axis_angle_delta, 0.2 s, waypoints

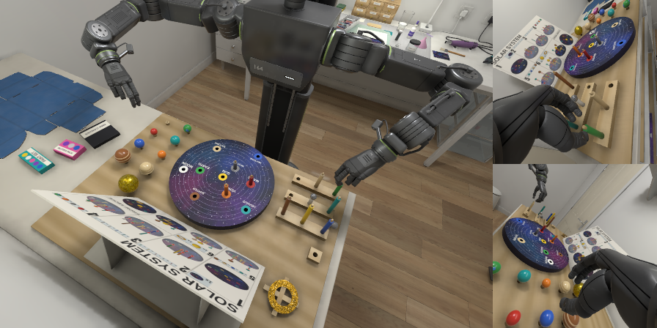R 453 -336 1012, 15 29 -95, 43 84 33, 30, tips 13 18 104, 20 60 105, 5 61 105, -8 34 55, -18 33 50. L 364 334 948, 2 -1 -100, -74 67 -2, 23, tips 12 -21 104, 20 -57 105, 5 -57 105, -8 -33 56, -18 -33 50. Base. Camera 847 221 1488, -57 -23 -79, -45 89 6

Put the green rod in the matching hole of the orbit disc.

right position: 0.0 0.0 0.0; thumb: 0.0 0.0 0.0; index: 0.1 0.0 0.1; middle: 0.0 0.0 0.0; ring: 0.0 0.0 0.0; little: 0.0 0.0 0.1
left position: 0.0 -0.1 -1.5; thumb: 0.0 -0.1 0.0; middle: 0.0 0.0 0.0; ring: 0.0 0.0 0.0; little: 0.0 0.0 0.0
base: 0.0 0.0 0.0
